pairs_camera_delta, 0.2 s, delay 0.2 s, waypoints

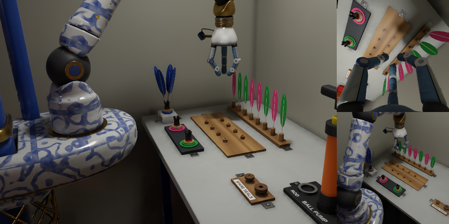R 189 -139 1150, 5 94 34, 94 -16 31, 23, tips 0 -19 147, 17 10 147, -17 10 146. Base. Camera 475, -6 -94 -35

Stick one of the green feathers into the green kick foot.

position x=+60 y=-31 z=+74 rotation rx=+0.3 ry=+2.5 rz=+0.4 grip=+1 thumb thumb_x=+0 thumb_y=+0 thumb_z=+0 index index_x=+0 index_y=+0 index_z=+0 middle middle_x=-1 middle_y=+1 middle_z=+1 | base forward=-1 left=-1 turn_left=+0.0
